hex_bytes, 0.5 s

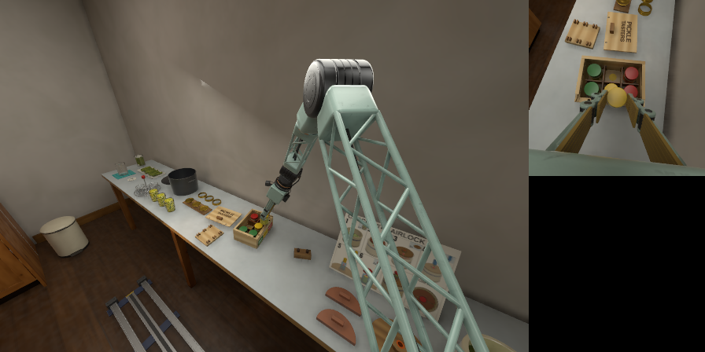R 9 667 831, -35 92 20, 50 0 86, 48. Base. Head 0 27. Camera 830, 0 45 89, 100 0 0

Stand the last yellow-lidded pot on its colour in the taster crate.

BC871E98784780976AC6E800800800800800
